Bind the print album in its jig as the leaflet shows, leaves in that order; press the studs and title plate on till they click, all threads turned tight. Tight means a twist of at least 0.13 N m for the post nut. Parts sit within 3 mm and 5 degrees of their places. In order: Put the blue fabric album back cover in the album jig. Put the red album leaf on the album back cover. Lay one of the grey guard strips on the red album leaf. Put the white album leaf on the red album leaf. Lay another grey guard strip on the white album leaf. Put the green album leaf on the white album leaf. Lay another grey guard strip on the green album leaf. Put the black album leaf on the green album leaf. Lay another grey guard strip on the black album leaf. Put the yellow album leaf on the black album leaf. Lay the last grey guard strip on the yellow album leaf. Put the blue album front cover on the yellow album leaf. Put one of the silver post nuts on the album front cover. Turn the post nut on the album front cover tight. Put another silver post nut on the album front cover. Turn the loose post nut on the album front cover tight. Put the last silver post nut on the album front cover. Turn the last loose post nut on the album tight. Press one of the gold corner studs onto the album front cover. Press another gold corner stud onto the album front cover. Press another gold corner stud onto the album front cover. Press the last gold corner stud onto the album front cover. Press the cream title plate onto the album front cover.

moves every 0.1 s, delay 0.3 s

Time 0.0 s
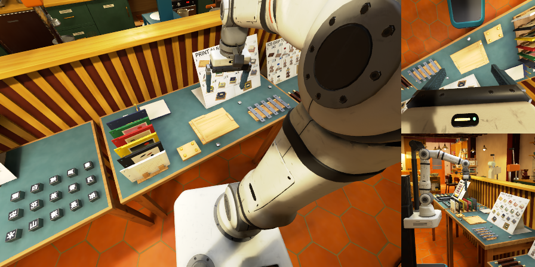C555 R524596363500600499401500485110e534516273 E491555

hold
B500500498
B500500492
B500500483
B500500472
R501500500 B500500462
B500500452
B500500441
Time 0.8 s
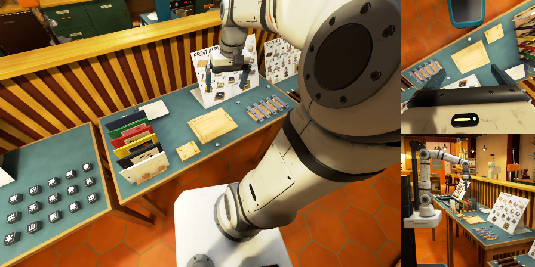C555 R524596363500600499401500485110e534516273 E491555

B500499431
B500499421
R501500501 B499499413
B499499404
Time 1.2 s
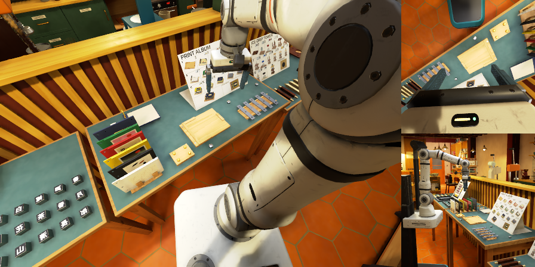C555 R524596363500600499401500485110e534516273 E491555

B500498396
R501500500 B500498390
R501501500500501500500 B499498386
B500497382
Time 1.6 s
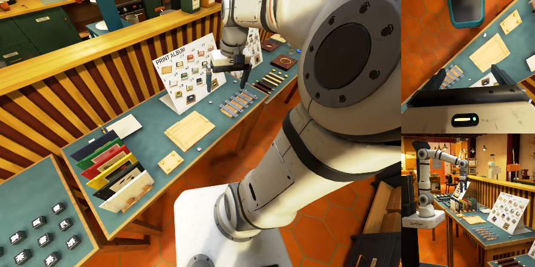C555 R524596363500600499401500485110e533516274 E491555

B501495383
R502501503 B499497383
B498498379
B501493385
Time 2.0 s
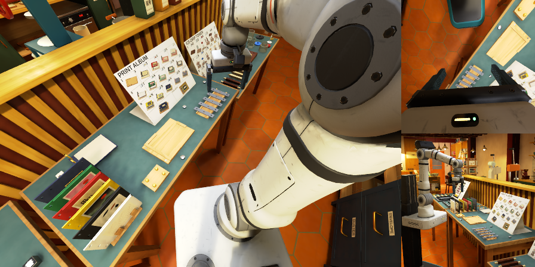C555 R524596363500600499401500486110e533516273 E491555

B500495389
B497497392
B498492397
B498491405
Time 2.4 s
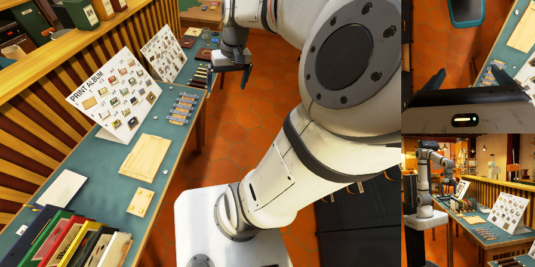C555 R524597363500600499401499486110e532516272 E491555

B494495408
B497491413
B498487423
B495491428
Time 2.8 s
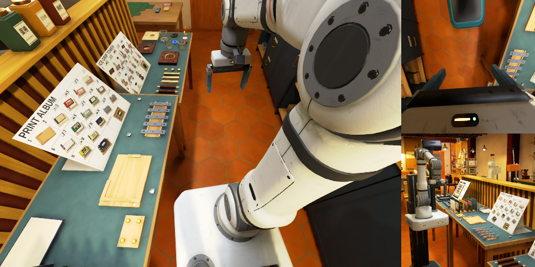C555 R524596363500600499401500486110e533516273 E491555

B497489432
R500500500 B500485444
B499487452
R496499497500499500500 B499487460
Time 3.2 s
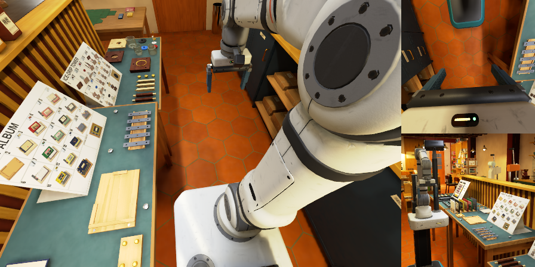C554 R525595363500600500401500486110e535516275 E491555

B500486471
B499486478
B503486485
R498499498 B514485489
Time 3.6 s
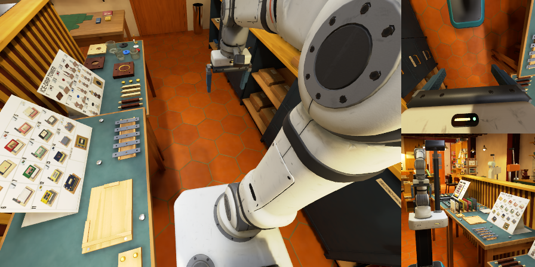C555 R524596363500600499401500485110e534516274 E491555

B527486498
B535489513
R497500501 B537490518
B535490518
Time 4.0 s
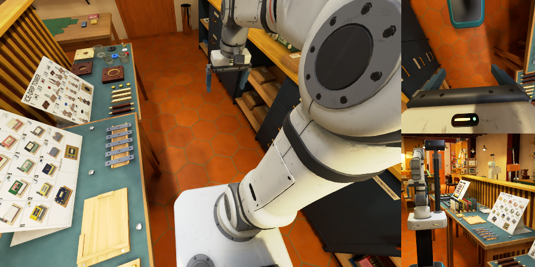C555 R524596363500600499401500485110e533516272 E491555

B527491518
B514491519
B505491522
B502492521
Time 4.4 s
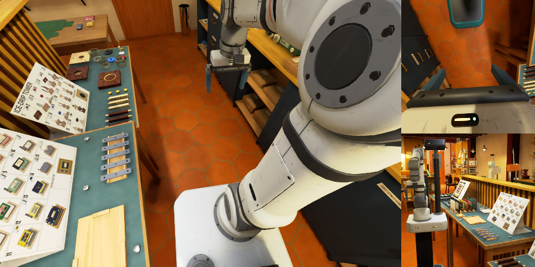C555 R524596363500600499401500485110e534516272 E491555

B502492526
B501492535
B501492544
B501493552
